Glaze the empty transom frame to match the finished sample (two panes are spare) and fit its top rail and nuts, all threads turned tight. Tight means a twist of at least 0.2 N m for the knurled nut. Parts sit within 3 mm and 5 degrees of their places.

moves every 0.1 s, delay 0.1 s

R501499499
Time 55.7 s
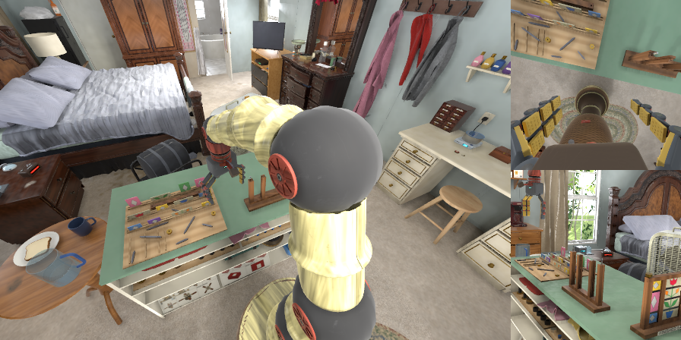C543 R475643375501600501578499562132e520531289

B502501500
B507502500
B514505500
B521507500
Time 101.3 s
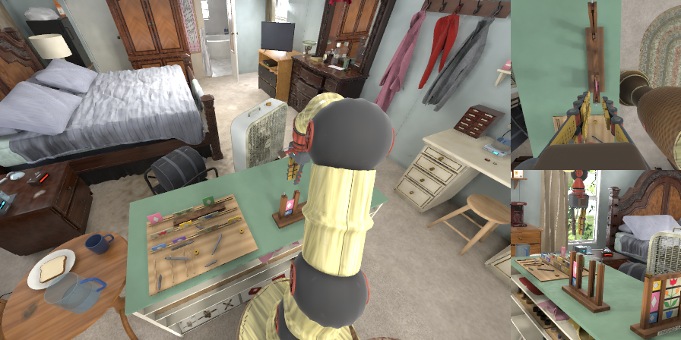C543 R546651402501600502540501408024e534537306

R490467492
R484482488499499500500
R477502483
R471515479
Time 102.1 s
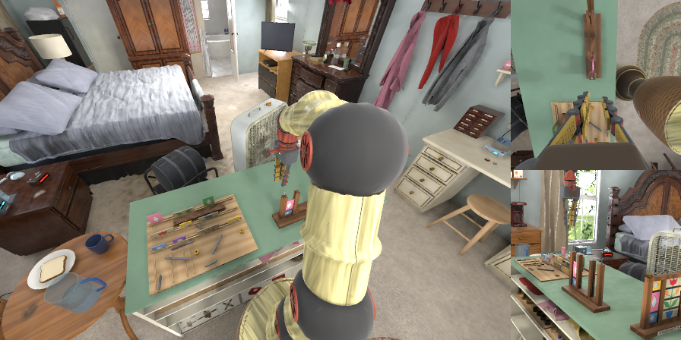C543 R528647391501600501541501409024e530533295

R464533474500499500500
R464532474
R465533474500499501500
R465533474
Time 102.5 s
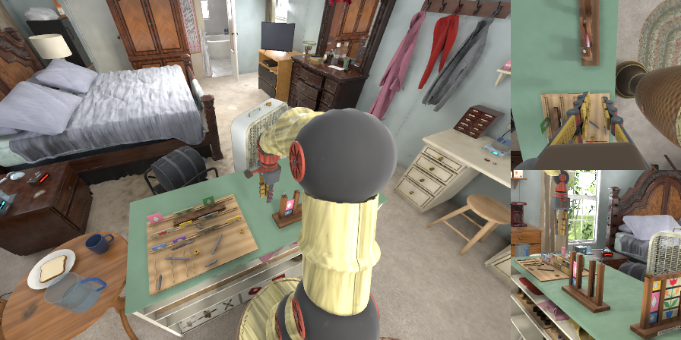C543 R513662381502600501542500409024e526534293

R465533475500499501500
R464533475500499501500
R464533475500499501500
R465532476
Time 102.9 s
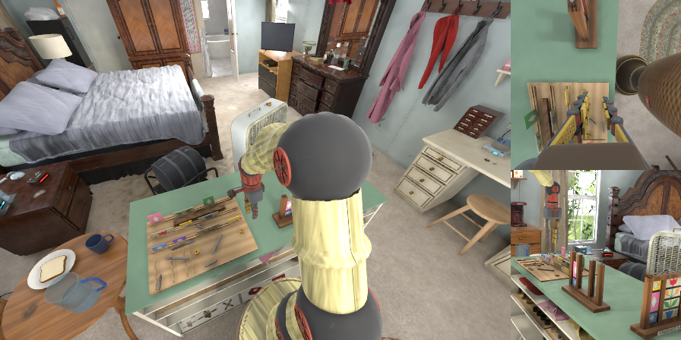C543 R498677370502600501544500410024e522536296

R465533475500499502500
R465533475500498502500
R465533476
R465533476
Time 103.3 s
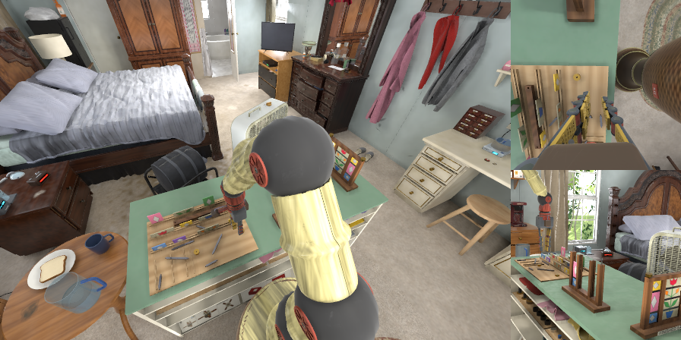C543 R482691360501600501545501411024e514540301

R464533476500499501500
R465533476
R465532477500499502500
R467530478
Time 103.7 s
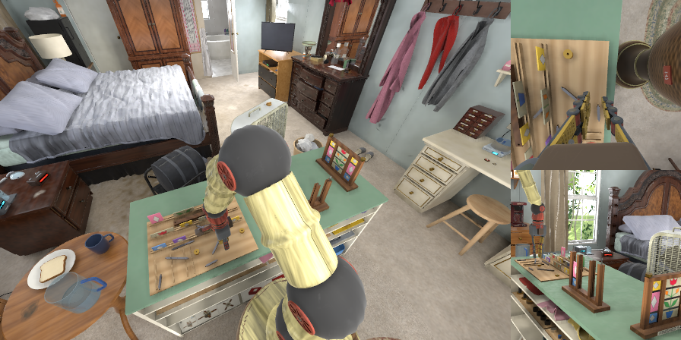C543 R467706350502600501547500412024e501547307

R472526481
R478521485
R485513490500499501500
R491508494
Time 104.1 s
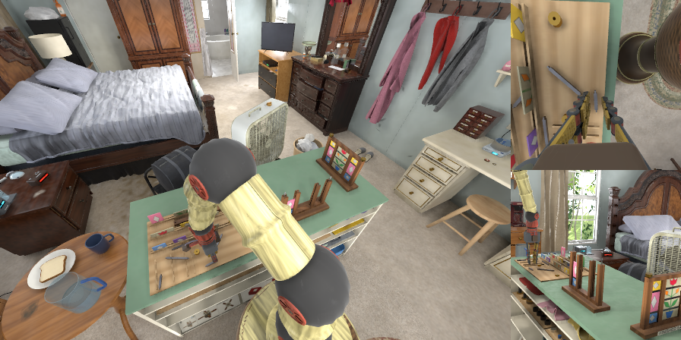C543 R455718342501600501547501412024e489555309

hold
R500500499
hold
hold
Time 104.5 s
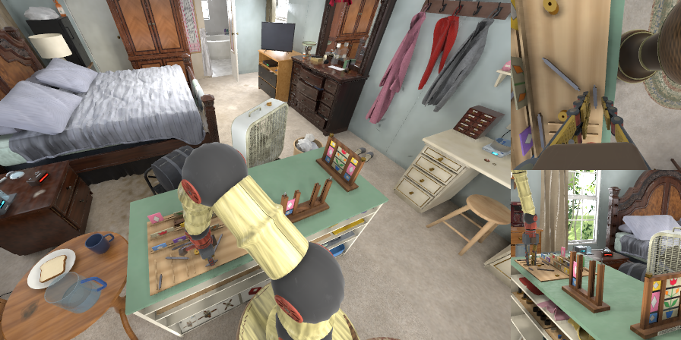C543 R452721340500600501548501412024e487556309

hold
hold
R502498501
R502499502
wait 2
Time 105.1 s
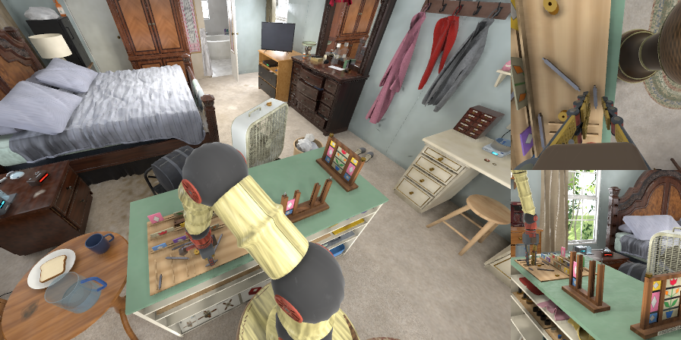C543 R452721340500600501548501412024e487556310

Re492496510
Re492496510
Re494498508
hold
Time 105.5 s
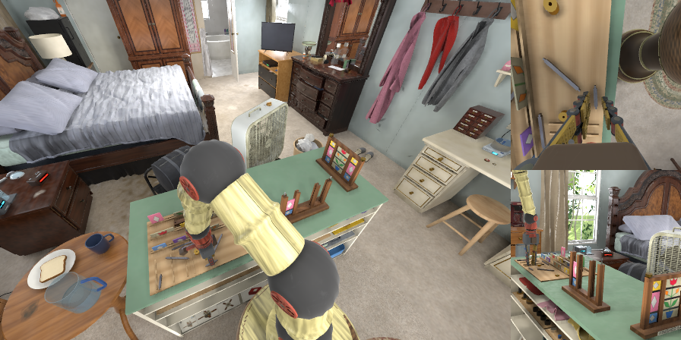C543 R452721340500600501548501412024e485556311

R502498500
hold
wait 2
R500506499
R500513499499499501500
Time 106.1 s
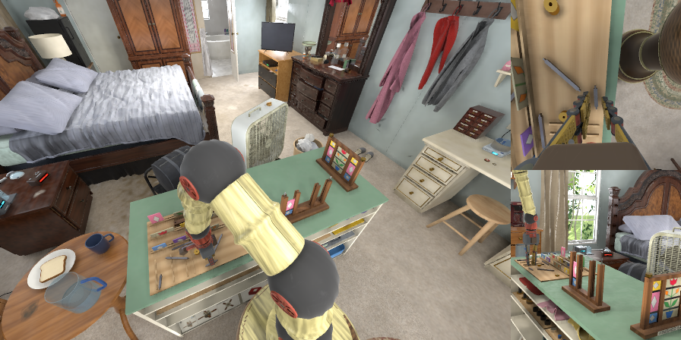C543 R452721341500600501548501412024e485556311

R500517499
R500514500
R501508500
hold
